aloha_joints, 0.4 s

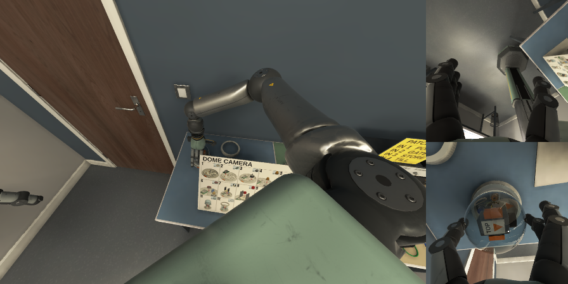R joints 87 31 -118 84 -62 1 7, 553 -218 75, -2 -2 -100, -73 68 0, 98, tips 0 -61 145, 23 78 145, 0 55 147, -23 87 141. L joints 162 53 -133 128 -84 41 -118, 381 301 467, 0 0 -100, 0 -100 0, 126, tips 0 76 145, 23 -74 147, 0 -74 147, -23 -74 147. Torso joints 860. Base. Camera 120 -39 758, 53 -32 -78, -52 -86 0
[2.830, 0.927, -2.324, 2.241, -1.458, 0.722, -2.065, 1.00, 0.000, 0.076, 0.145, 0.023, -0.074, 0.147, 0.000, -0.074, 0.147, -0.023, -0.074, 0.147, 1.524, 0.534, -2.055, 1.459, -1.088, 0.014, 0.119, 0.78, 0.000, -0.061, 0.145, 0.023, 0.078, 0.145, 0.000, 0.055, 0.147, -0.023, 0.087, 0.141, 0.860, 0.000, 0.000, 0.000]

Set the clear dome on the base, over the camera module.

[2.830, 0.928, -2.324, 2.242, -1.459, 0.723, -2.064, 1.00, 0.000, 0.076, 0.145, 0.023, -0.074, 0.147, 0.000, -0.074, 0.147, -0.023, -0.074, 0.147, 1.546, 0.544, -2.045, 1.482, -1.110, 0.019, 0.129, 0.89, 0.000, -0.070, 0.145, 0.023, 0.087, 0.140, 0.000, 0.064, 0.147, -0.023, 0.092, 0.137, 0.860, 0.000, 0.000, 0.000]
